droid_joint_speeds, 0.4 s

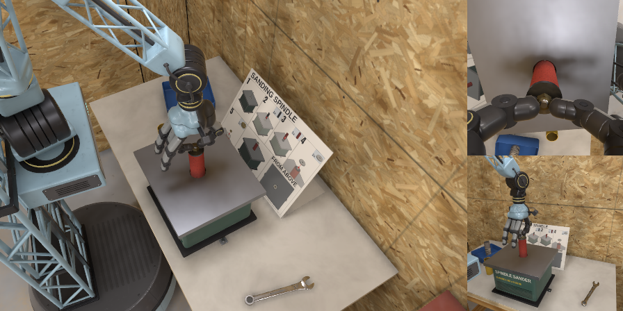R joints 76 4 57 138 -5 40 165, 427 -137 320, 0 0 -100, -100 0 0, 10, tips 0 -18 158, 30 95 176, 0 14 160, -30 95 176. Torso joints 505. Camera 265 -768 1183, 23 53 -81, 93 -37 2

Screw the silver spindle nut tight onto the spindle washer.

[0.05, 0.00, 0.05, 0.00, 0.00, 0.00, -0.86, 0.91, 0.000, -0.008, 0.002, 0.000, 0.000, 0.000, 0.000, 0.012, 0.002, 0.000, 0.000, 0.000, 0.000]
